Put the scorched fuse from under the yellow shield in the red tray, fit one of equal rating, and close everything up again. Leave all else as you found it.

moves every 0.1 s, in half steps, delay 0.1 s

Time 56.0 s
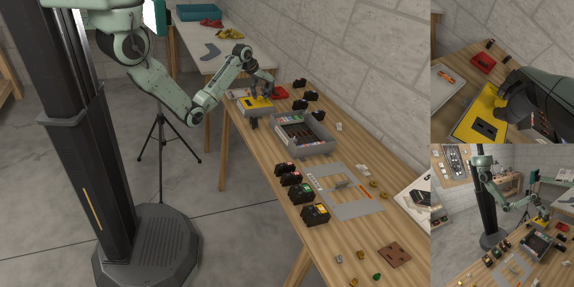C540 R560658537502600499595498530031t520531649i531580650m508581650r487550574e479648474

R461480431504512485500r500499503
R450494412504518478500
R444504402504520478500r500500501
R446508402504518478500
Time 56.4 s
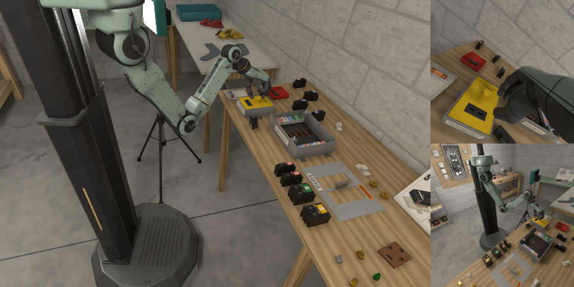C540 R553653523514599502597486521030t520532649i531581650m508581650r487548579e469656466

R450518410501518480500
R455526421501516482500
R464526441502512486500
R476522458501508490500
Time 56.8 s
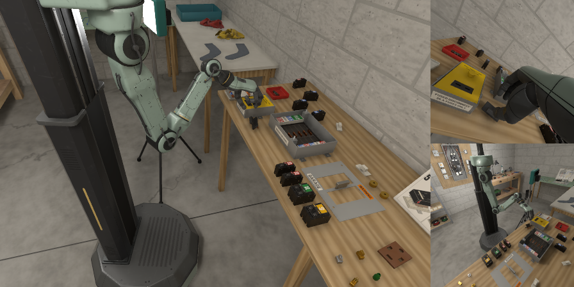C540 R544655506528596502595472509030t520532649i531581650m508581650r487549580e450664448

R489512478
hold
hold
hold
